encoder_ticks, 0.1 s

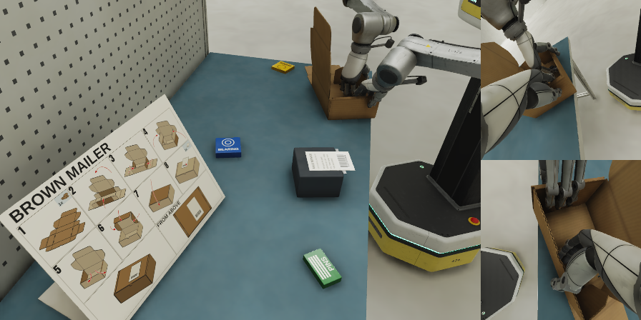R joints 64 35 -79 112 64 -82 65, 501 -36 880, -49 -23 -84, 76 35 -55, 40, tips 13 20 134, 25 75 135, 6 77 134, -11 75 131. L joints 57 55 -66 106 99 -57 -47, 568 150 898, 0 3 -100, 16 99 3, 11, tips 26 -86 118, 30 -112 131, 6 -114 140, -20 -116 132. Torso joints 783. Base. Camera 1214 1033 1540, -19 -75 -63, -97 24 0
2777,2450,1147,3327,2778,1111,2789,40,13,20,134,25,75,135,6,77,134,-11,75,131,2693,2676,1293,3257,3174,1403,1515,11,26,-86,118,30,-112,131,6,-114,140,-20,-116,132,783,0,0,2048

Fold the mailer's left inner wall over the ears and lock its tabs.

2774,2448,1144,3315,2793,1112,2779,40,14,23,134,25,79,136,7,79,135,-11,75,131,2695,2679,1297,3256,3179,1402,1515,0,28,-93,111,28,-101,133,6,-105,142,-19,-104,134,783,0,0,2048
